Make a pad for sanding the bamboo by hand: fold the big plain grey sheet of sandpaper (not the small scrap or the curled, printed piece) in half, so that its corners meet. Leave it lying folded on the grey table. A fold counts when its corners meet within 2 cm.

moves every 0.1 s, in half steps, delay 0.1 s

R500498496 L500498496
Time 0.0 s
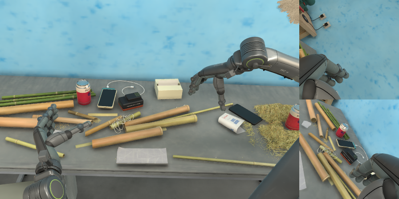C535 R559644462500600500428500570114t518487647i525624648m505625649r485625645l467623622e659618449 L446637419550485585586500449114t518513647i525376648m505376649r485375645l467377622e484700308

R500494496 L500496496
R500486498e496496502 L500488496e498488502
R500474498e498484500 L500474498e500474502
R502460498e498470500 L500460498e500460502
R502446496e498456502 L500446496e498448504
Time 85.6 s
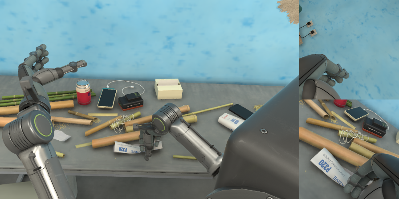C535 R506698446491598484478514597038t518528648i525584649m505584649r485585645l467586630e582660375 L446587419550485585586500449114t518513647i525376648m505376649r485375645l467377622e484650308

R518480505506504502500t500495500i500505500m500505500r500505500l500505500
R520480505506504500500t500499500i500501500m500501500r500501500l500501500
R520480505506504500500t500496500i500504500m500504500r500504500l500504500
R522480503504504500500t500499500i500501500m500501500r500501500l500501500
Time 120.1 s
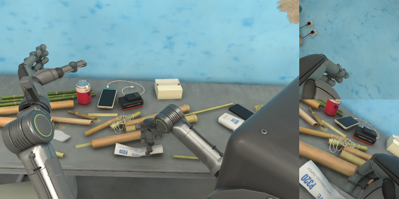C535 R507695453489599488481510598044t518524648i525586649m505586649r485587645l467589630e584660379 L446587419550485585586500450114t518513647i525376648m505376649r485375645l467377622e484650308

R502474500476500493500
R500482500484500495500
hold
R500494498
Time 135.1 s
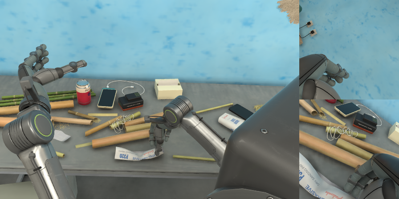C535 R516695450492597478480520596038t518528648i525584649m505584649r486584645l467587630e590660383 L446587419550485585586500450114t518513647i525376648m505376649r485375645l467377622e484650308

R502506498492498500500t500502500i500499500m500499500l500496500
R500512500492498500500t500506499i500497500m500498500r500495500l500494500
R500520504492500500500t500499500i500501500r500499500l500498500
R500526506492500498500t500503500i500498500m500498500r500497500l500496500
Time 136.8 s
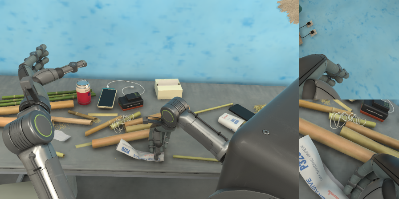C535 R515704452494595468480530593031t518529649i525579649m505578648r485580644l467584630e590658390 L446587419550485585586500449114t518513647i525376648m505376649r485375645l467377622e484650308

R502510494500500500500m500508503
Rt500503499i500503501m500507503r500502501l500499500
R502512496504500500500
R502514496506500502500t500504499i500501500m500503502r500499500l500498500
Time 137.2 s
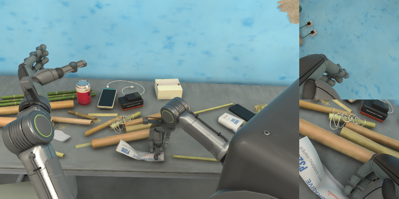C535 R515704452494595470480529594029t518531648i525579649m505579648r485581645l467584630e590658389 L446587419550485585586500450114t518513647i525376648m505376649r485375645l467377622e484650308

R502514496510500502500i501500500m500503501
R502514494512500505500t500505499i500498500m500501501r500496500l501495500
R502514494514500505500t501507499i500498500m500502501r500494500l501494500
R502512494514500503500m500502501
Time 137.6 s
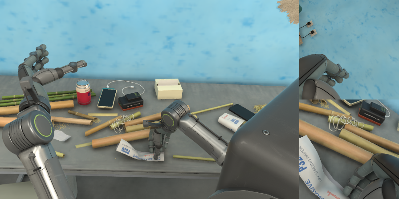C535 R515705452493597476480522595022t518535647i525576648m505575647r485577644l467579630e591660385 L446587419550485585586500449114t518513647i525376648m505376649r485375645l467377622e484650308

R502512494510500502500i500499500m500502501l500496499
R502512492506500502500t500504499i500499500r500497500
Rl500498500
Rt500502500m500503502
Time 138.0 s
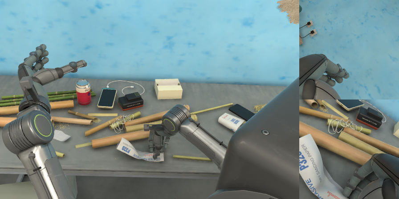C535 R515705452492598482479516596017t518538647i525574648m505574647r485574644l467575630e591661382 L446587419550485585586500449114t518513647i525376648m505376649r485375645l467377622e484650308

R504510494500500500500t500500501r500498501
Ri500501501l500499500
Rt500499500m500503502r500497500l500499500
Ri500500501r500497500l500498500
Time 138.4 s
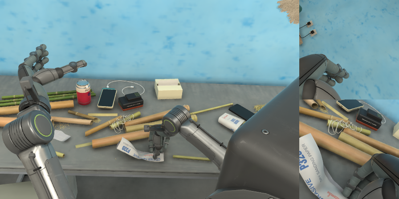C535 R515705453492598483479515597017t518538648i525574649m505573647r485573645l467574630e591661381 L446587419550485585586500450114t518513647i525376648m505376649r485375645l467377622e484650308

Rm500502502
R502512494500500500500
R502512492504500502500
R504514490510500502500i500501500r500501500l500501500
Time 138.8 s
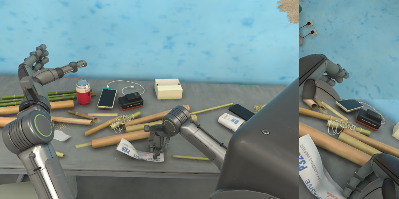C535 R515706453491598485479513597017t518537647i525572649m505572647r485570644l468573630e591661381 L446587419550485585586500449114t518513647i525376648m505376649r485375645l467377622e484650308

R504514490514498503500t500499501i500503501m500504502r500504500l500504500
R505516488516494503500t499498501i500504501r500506500l500506500
R505516488514486503500m500505502r500506500l500506500
R505516488512478505500t499497500i500505500m500506502r500505500
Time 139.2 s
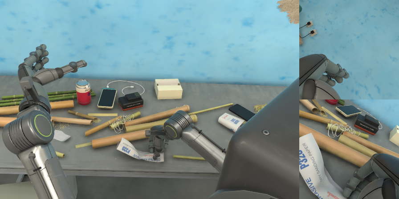C535 R515706452490599492476505597018t518537648i525573649m505572647r485575644l467578630e593662375 L446587419550485585586500449114t518513647i525376648m505376649r485375645l467377622e484650308

R504514490508470504500t499497500i500505501m500506503r500504500
R504514490510468504500t499496500m500507503
R504512490514470507500t499494501i501505501m500508504r499503501
R504510490518478507500t498493501m499509504r500501501l500501500
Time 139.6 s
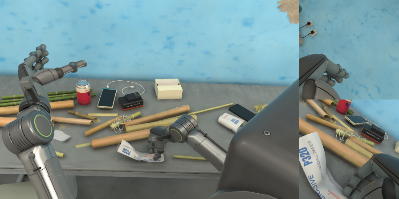C535 R515706451488599497460498592020t519538647i525578649m505574647r485579644l467580630e597663373 L446587419550485585586500449114t518513647i525376648m505376649r485375645l467377622e484650308

R506506492518484509500t498492502m499510504
R504498494t497489502m499511503l500502500
R504488496504496502500t497489502i499499500
R504476498494500496500t497486501i499500499m500505500r500502499l500503500
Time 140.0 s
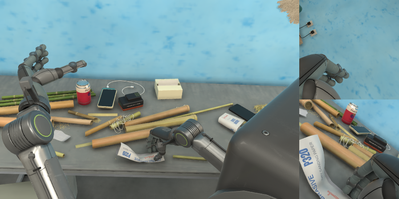C535 R515705451485599503455491589033t518531648i525580650m504585651r485579645l467582630e600664370 L446588419550485585586500449114t518513647i525376648m505376649r485375645l467377622e484650308

R502462498484504491500t498490501i500499500m501497499r500501499l500501500
R500452494478512491500i500501500m501495498r500501500l500501500
R501452486474520491500t501501500i500500501m500496498l500499500
R503458480476528491500t501508500i500498500m500495499r500498500l500498500
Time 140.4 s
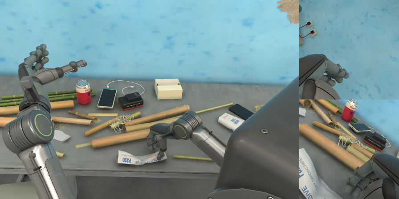C535 R515699450489599494459501591039t516524649i525580650m505581649r485581645l467583630e597663375 L446587419550485585586500449114t518513647i525376648m505376649r485375645l467377622e484650308

R505466476478536491500t501509500i500497500m500496500r500497500l500497500
R503474472482536493500t501508499i500496499m500495500r500496500l500496500
R501482470484534493500t501503499m500499500r500496500l500496500
R501488470484528495500t501506498i500495499m500499499r500495500l500496500
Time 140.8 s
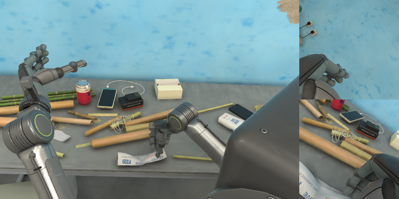C535 R516695446490598485477512597025t518533648i525576649m505577649r485577645l467579630e591662375 L446587419550485585586500450114t518513647i525376648m505376649r485375645l467377622e484650308

R499492470484520495500t500502500i500498500m500498500r500498500l500498500
R497498474484512495500t500503500i500496500m500495500r500496500l500496500
R497500478486506497500i500497501r500497500
R499502482488502497500t500503500m500495500
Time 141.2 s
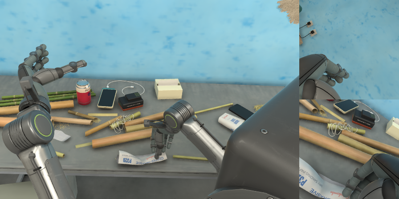C535 R516695441491597477486522597017t518537648i525572649m505572649r485572645l467574630e588662374 L446587419550485585586500450114t518513647i525376648m505376649r485375645l467377622e484650308

R499500486t500503500i500498500
R500500490t500503500
Rt499500500i500498499
Rt500504499i500497499m500499499
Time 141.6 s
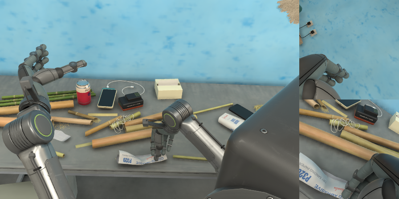C535 R515695440491596475486524596012t518539648i525569649m505570649r485571645l467573630e587661375 L446587419550485585586500450114t518513647i525376648m505376649r485375645l467377622e484650308

Rt500501500i500501500m500500501
Ri500501500m500499500
Rt500503499i500499500m500499500
Rt500500501i500501501m500501500l500501500
R500498498
R498498500500498500500t500497501i500503500m500503500r500501500
R496498502i500502500r500502500l500501500
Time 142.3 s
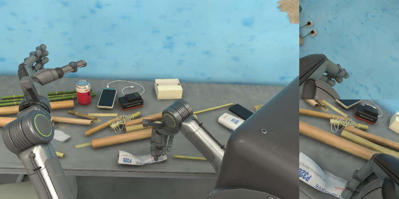C535 R515695440491596475486524596011t518541648i525570650m505570649r485571645l467574630e587661375 L446587419550485585586500450114t518513647i525376648m505376649r485375645l467377622e484650308

R494498504502496500500t500500499i500500499m500500499r499500500l500499500
R490496506502494500500t500497500i500503500m500503500r500503500l500503500
R488496507504492500500t500499500i500501500m500501500r500501500l500501500
R486496509504492502500t500496500i500504500m500504500r500504500l500504500
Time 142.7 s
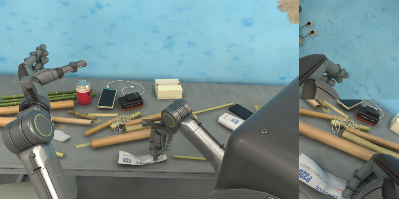C535 R514695441492596475484523596015t518539648i525572649m505573649r485573645l467576630e587661376 L446587419550485585586500450114t518513647i525376648m505376649r485375645l467377622e484650308

R486496509504492502500t500499500i500501500m500501500r500501500l500501500
R486498509t500496500i500504500m500504500r500504500l500504500
R486500507502494500500t500499500i500501500m500501500r500501500l500501500
R484504507500494500500t500495500i500504500m500504500r500504500l500504500
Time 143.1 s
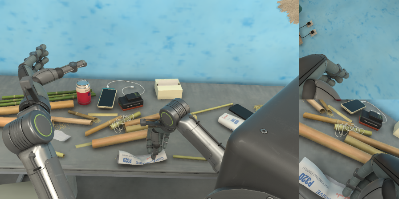C535 R511695443492597476480522595023t518536648i525576649m505576649r485577645l467579630e586661377 L446587419550485585586500450114t518513647i525376648m505376649r485375645l467377622e484650308

R482506505498496500500t500499500i500501500m500501500r500501500l500501500
R480510505496498500500t500496500i500504500m500504500r500504500l500504500
R480512503494498498500t500499500i500501500m500501500r500501500l500501500
R480516503492500498500t500496500i500504500m500504500r500504500l500504500
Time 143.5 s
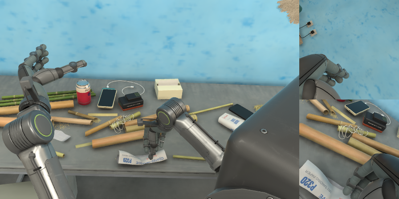C535 R508696444493596474478524595029t518532648i525579649m505579649r485580645l467582630e583660380 L446587419550485585586500450114t518513647i525376648m505376649r485375645l467377622e484650308

R482520501492500498500t500499500i500501500m500501500r500501500l500501500
R486524501490500498500t500496500i500504500m500504500r500504500l500504500
R490528500492500498500t500499500i500501500m500501500r500501500l500501500
R496528500492500500500t500495500i500504500m500504500r500504500l500504500
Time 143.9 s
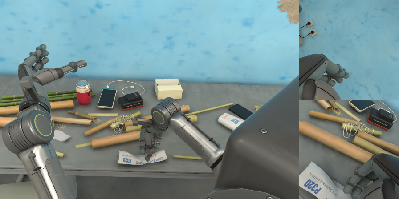C535 R506700444495595469478529593035t518530648i525582649m505582649r485583645l467585630e581658383 L446587419550485585586500450114t518513647i525376648m505376649r485375645l467377622e484650308

R498528498494500500500t500493500i500506500m500506500r500506500l500507500
R500524498494500500500t500493500i500507500m500507500r500507500
R500518498
Rm500505501
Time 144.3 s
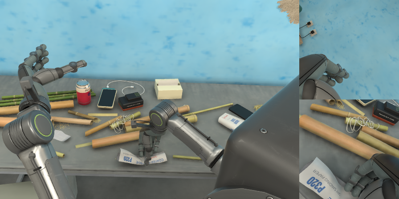C535 R505704444495594467478532592045t517523648i525587649m505585648r485588644l467592630e581658384 L446587419550485585586500449114t518513647i525376648m505376649r485375645l467377622e484650308

Rm500506502
Ri500503500r500503501
Ri500504501m500507503r500504501
Rm500508503r500505501
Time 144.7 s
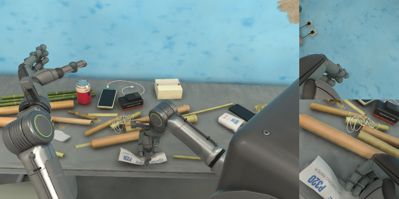C535 R505704444495594467478531592046t517522648i525587648m505585648r485587644l467592630e581658384 L446587419550485585586500449114t518513647i525376648m505376649r485375645l467377622e484650308

Rm500509503
Ri500505501m500510503r500505501
Rm500510503r500505501
Ri500505501m500511503r500505501
R502512498i500506501m500511503
Rt500501500i500502500m500505502r500501500l500499500
R502512500m500505502
R502514500t500503500i500499500m500501501r500497500l500498500
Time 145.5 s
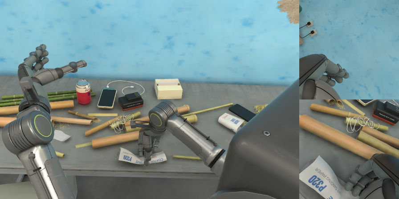C535 R505704444495594467478531593046t517523648i525588649m505586648r485590644l467592630e581658385 L446587419550485585586500450114t518513647i525376648m505376649r485375645l467377622e484650308

R502512500498500500500t501503500i500499500m500501501r500495500l500495500
R502512500500500500500t501506500i500498500m500501501r500494501l500493500
R502512498502500500500t501506499i500498500m500501501r500494501l500494500
R504512498504500502500i500498500m500502501l500496500
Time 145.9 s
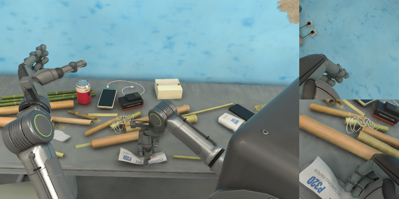C535 R505704445495595468478530593037t518527648i525583648m505582648r485584644l467586630e581658385 L446587419550485585586500449114t518513647i525376648m505376649r485375645l467377622e484650308

R504512496504500502500t500504499i500498500m500501501r500496500l500497500
R504512496506500502500l500497500
R504512496510500502500t500503500i500499500r500498500
R504512496512500503500t500502500
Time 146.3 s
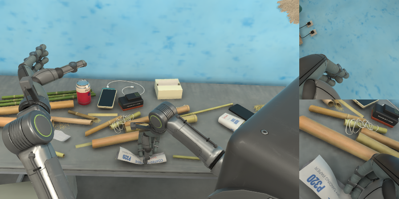C535 R505705446494596472478526594029t519532647i525580648m505578647r485579644l467582630e581659382 L446587419550485585586500450114t518513647i525376648m505376649r485375645l467377622e484650308

R504512494514500503500t500502500i500499501m500503502r500499500l501498500
R504512496512500503500m500503502r500499500
R502512496508500502500t500502500m500503502r500499501l500498500
R502512496504500502500t500503500i500499500m500502502r500498501l500498500
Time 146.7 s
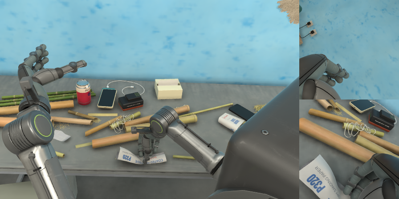C535 R505705446493598479477519596025t519534647i525577648m505576647r485577644l468580630e582660378 L446587419550485585586500449114t518513647i525376648m505376649r485375645l467377622e484650308

hold
Rt500502500m500502502r500498500l500498500
R504510494t499496501i500503501m500504502r500504500l500504500
Rm500506503
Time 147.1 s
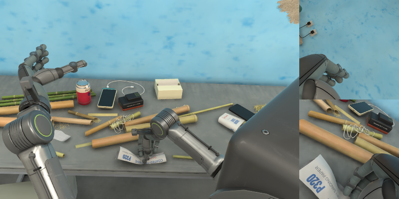C535 R505705446492598481477517596022t519535647i525576648m505575647r485576644l467579630e582660377 L446587419550485585586500449114t518513647i525376648m505376649r485375645l467377622e484650308

Ri500505502m500507503r500506501
Rm499507504r500506501
R504510496500500500500i500503501m500505503r500503501
Ri500503501m500505503
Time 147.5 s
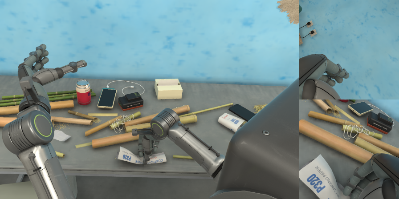C535 R505705446492598482477516596026t518532648i525577649m505576648r486579644l467582630e582660377 L446587419550485585586500450114t518513647i525376648m505376649r485375645l467377622e484650308

R504512496502500500500t500502500i500501500m500503502r500498501l500497500
R504512496504500500500t500506499i500499500m500502501r500495500l500494500
R504512496508500502500t500506499i500498500m500502501r499494500
R504514494514500505500t500506499i500498500m500502501l500496500
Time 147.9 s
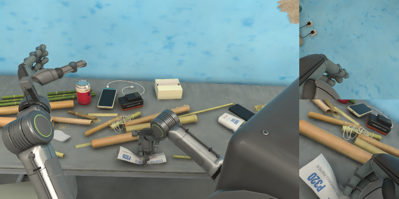C535 R505706446492598485477513596020t518537647i525575648m505574647r485575644l467577630e582660375 L446587419550485585586500450114t518513647i525376648m505376649r485375645l467377622e484650308

R504514492520500505500l500498500
R504514492522500505500i500499500m500502502r500498500l500498500
R504514492522500505500t501503500r500498501
R504512492518500505500i500499500l500498500
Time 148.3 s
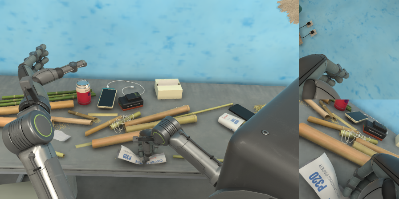C535 R505706447489599496477501597016t518538647i525573648m505572647r485572644l467574630e583661368 L446587419550485585586500449114t518513647i525376648m505376649r485375645l467377622e484650308

R504512492514502505500r500498500
Rt500501500m500502501l500498500
R504514498r500498500
Rt500499500m500501501
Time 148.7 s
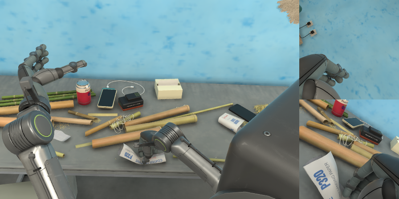C535 R505706446487599502477495597015t518540647i525573648m505573648r485571645l467572630e583662364 L446587419550485585586500449114t518513647i525376648m505376649r485375645l467377622e484650308

Rt500498500i500501500
Rt500498501
Ri500501501m500502501
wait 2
Rr500499500
Rl500499500
R502514496504498500500
R502514496508496502500
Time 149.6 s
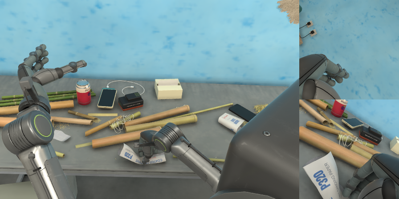C535 R505706446487599503477494597017t518539647i525573649m505574648r485570645l467571630e583662364 L446587419550485585586500450114t518513647i525376648m505376649r485375645l467377622e484650308

R504512494514494503500t500498501i500501500r500501500l500502500
R504510494520492505500t500497501i500502500m500502501r500505499l500506500
R502508494526488507500t500495501i500504500m500503501r500508499l500508500
R502508494530484509500t500496501i500502500m500502500r500506500
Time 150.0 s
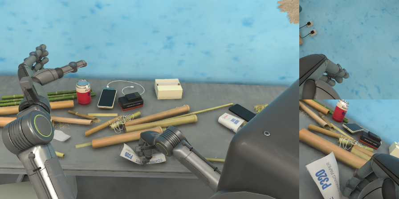C535 R504705446484598510473486595020t518538647i525575649m505576649r485574644l467576630e585662359 L446587419550485585586500449114t518513647i525376648m505376649r485375645l467377622e484650308

R502508494530482509500t500493501i500504500m500504500r500506500l500506500
R502508494530480511500t500494501i500501500m500501500r500502500l500502500
R502506496526482509500t500490501i500504500m500503500r500504500l500504500
R502506498522484509500i500501500m500501500r500501500l500501500
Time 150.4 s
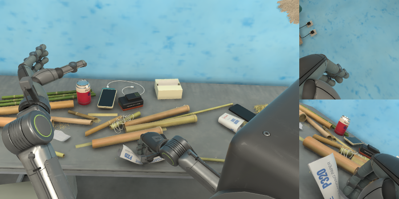C535 R504704446477594524464469588026t518535647i525579649m505579649r485580645l467582630e589663353 L446587419550485585586500449114t518513647i525376648m505376649r485375645l467377622e484650308

R502508500516488507500t500488501i500503500m500503500r500502500l500503500
R502508498512490505500t500489501
Rt500489502
hold
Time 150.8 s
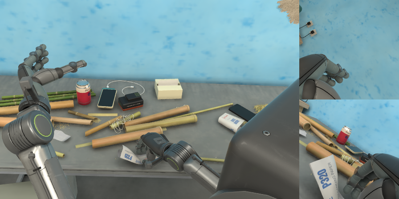C535 R503704446473592528461463584031t518532647i525581649m505581649r485581645l467584630e592663351 L446587419550485585586500449114t518513647i525376648m505376649r485375645l467377622e484650308

Rt499489502
hold
Rt499489502
hold
Rt499488502
R504508498498500498500
R504504498494500496500
